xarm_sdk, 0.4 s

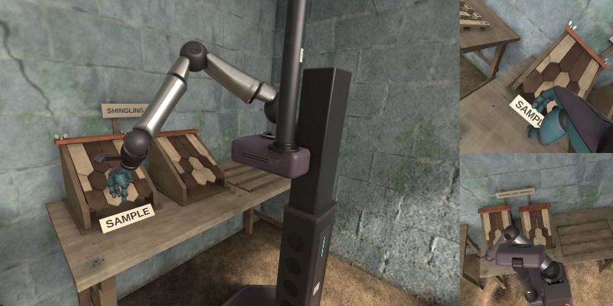R 381 465 915, 0 0 -100, 99 12 0, 34, tips 15 22 124, 24 71 125, 6 72 125, -10 40 66, -22 39 59. Base. Camera -386 706 1264, 68 -69 -25, -71 -71 4
arm.set_servo_cartesian([381.2, 465.2, 914.8, 179.8, 0.1, 97.0])
arm.set_gripper_position(302)
arm.move_thumb(14.6, 22.4, 124.0)
arm.move_index(23.9, 71.5, 124.9)
arm.move_middle(6.0, 71.6, 125.4)
arm.move_ring(-9.9, 40.0, 65.8)
arm.move_little(-21.6, 39.2, 59.4)
base.move(0.0, 0.0, 0.0)

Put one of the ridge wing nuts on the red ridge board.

arm.set_servo_cartesian([320.1, 539.5, 859.2, 179.9, 0.2, 98.2])
arm.set_gripper_position(301)
arm.move_thumb(14.7, 22.1, 124.1)
arm.move_index(23.9, 71.6, 125.0)
arm.move_middle(6.0, 70.9, 124.7)
arm.move_little(-21.4, 39.2, 59.5)
base.move(-0.1, -0.2, 0.0)
